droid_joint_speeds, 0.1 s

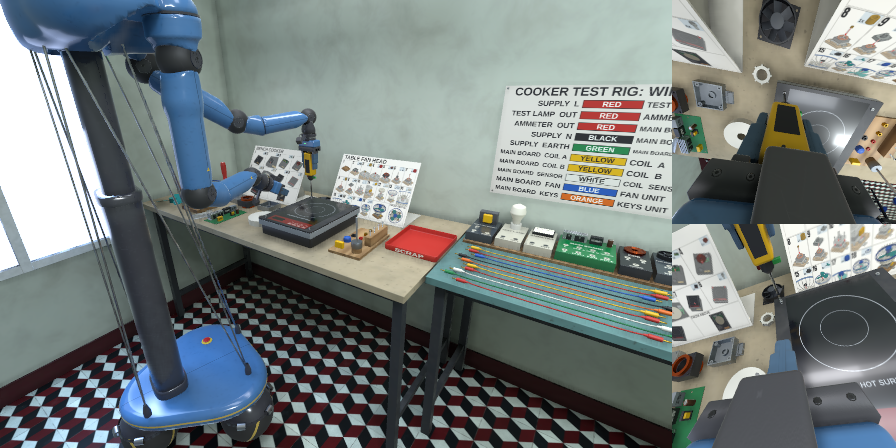R joints -36 -9 99 -24 -35 37, 499 28 161, 81 30 -51, 27 -95 -13, 0. L joints -12 49 47 0 -97 27, 681 91 239, -1 0 -100, 27 -96 0, 46. Torso joints 789. Base. Camera -229 -1269 612, 57 73 -38, 78 -62 -2

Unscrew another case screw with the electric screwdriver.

[0.00, 0.00, 0.00, 0.00, 0.00, 0.00, 1.00, 0.00, 0.00, 0.00, 0.00, 0.00, 0.00, 0.64, 0.000, 0.000, 0.000, 0.00]
